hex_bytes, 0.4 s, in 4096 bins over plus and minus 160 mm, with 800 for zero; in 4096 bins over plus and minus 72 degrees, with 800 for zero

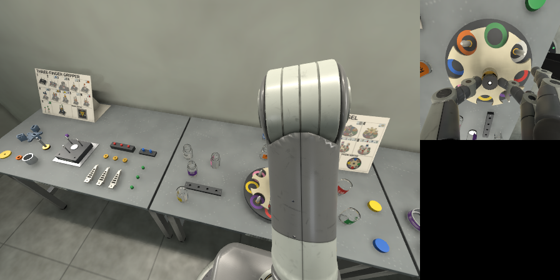R 295 729 396, 0 100 -2, -12 -2 -99, 34, tips 0 -30 176, 30 94 177, 0 27 178, -30 95 177. Base. Camera 855, 0 75 66, 100 0 0

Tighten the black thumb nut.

803806801800800800B838007EB800800938743800819800800942733800800800
